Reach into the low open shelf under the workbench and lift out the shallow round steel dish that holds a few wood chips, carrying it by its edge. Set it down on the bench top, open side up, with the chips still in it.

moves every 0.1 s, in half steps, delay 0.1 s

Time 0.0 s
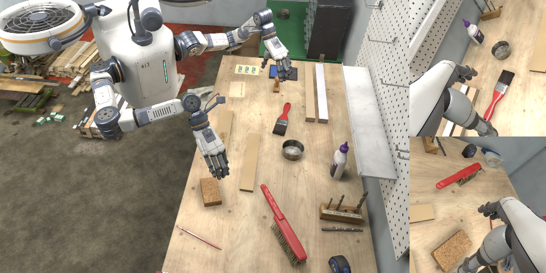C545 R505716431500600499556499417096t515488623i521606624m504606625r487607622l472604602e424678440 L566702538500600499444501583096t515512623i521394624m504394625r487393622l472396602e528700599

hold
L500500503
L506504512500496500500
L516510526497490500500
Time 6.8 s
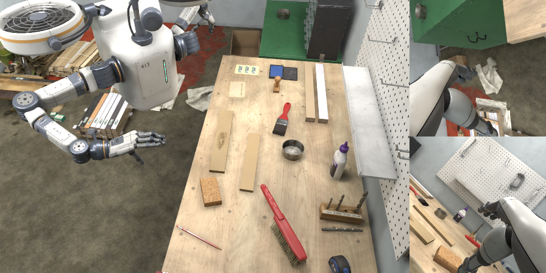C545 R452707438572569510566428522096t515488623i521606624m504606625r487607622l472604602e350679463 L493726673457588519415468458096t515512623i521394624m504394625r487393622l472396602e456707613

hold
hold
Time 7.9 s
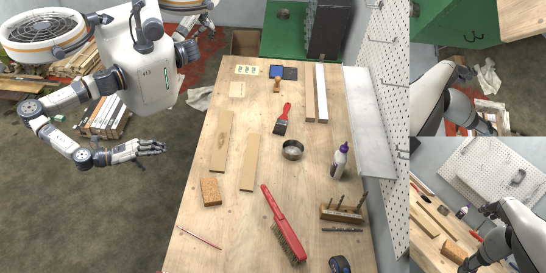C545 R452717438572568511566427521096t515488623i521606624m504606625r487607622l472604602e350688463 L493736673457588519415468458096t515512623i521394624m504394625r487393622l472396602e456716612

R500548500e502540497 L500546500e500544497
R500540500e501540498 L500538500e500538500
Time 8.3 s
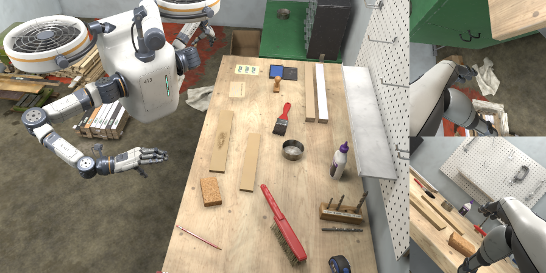C545 R452727438572568511566427521096t515488623i521606624m504606625r487607622l472604602e351696463 L493746673457588519415468458096t515512623i521394624m504394625r487393622l472396602e456725612

R500540500e500540500 L500540500e500540500
R500538500e500540500 L500538500e499538502
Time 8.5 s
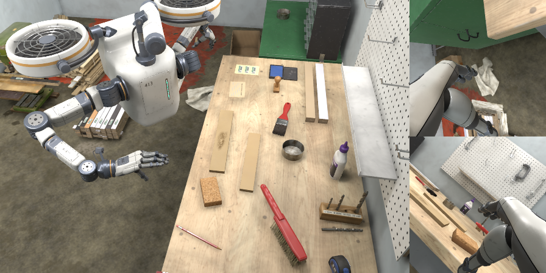C545 R452732438572568511566427521096t515488623i521606624m504606625r487607622l472604602e351701463 L493750673457588519415468458096t515512623i521394624m504394625r487393622l472396602e456730612

R500538500e500540500 L500538500e500538500
R500538500e500540500 L500538500e500540500
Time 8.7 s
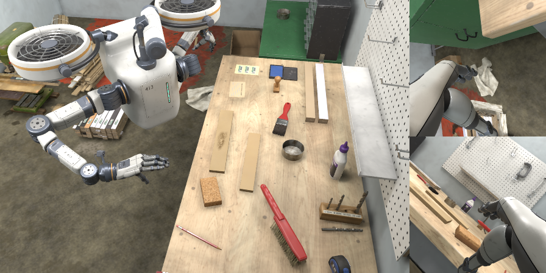C545 R452736438572568511566427521096t515488623i521606624m504606625r487607622l472604602e351705463 L493755673457588519415468458096t515512623i521394624m504394625r487393622l472396602e456734612

R500540500e501540498 L500540500e500540500
R500540500e500540500 L500540500e500540500
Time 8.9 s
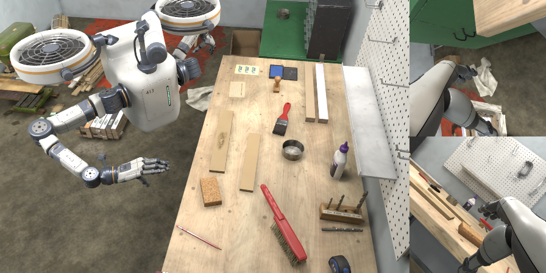C545 R452741438572568511566427521096t515488623i521606624m504606625r487607622l472604602e351710463 L493759673457588519415468458096t515512623i521394624m504394625r487393622l472396602e456739612

R500538500e500540500 L500538500e500540500
R500538500e500540500 L500538500e500538500
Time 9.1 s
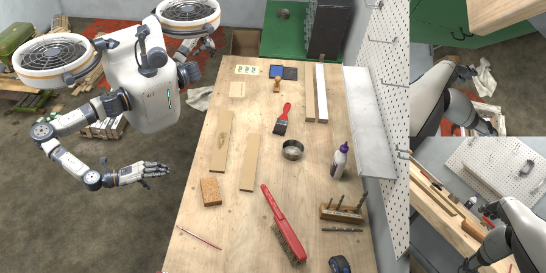C545 R452745438572568511566427521096t515488623i521606624m504606625r487607622l472604602e351714463 L493764673457588519415468458096t515512623i521394624m504394625r487393622l472396602e456743612

R500538500e500540500 L500538500e500538500
R500542500e501540498 L499542502e500540500
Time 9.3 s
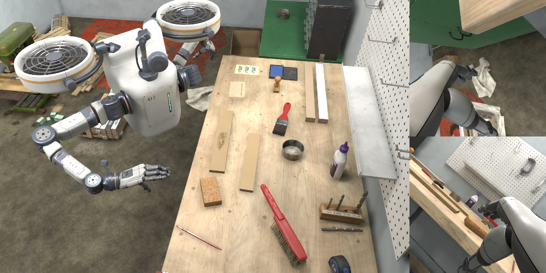C545 R452749438572568511566427521096t515488623i521606624m504606625r487607622l472604602e350718463 L493768673457588519415468458096t515512623i521394624m504394625r487393622l472396602e456747612

R500542500e501540498 L499542502e500540500
R500540500e501540498 L500540500e500540500
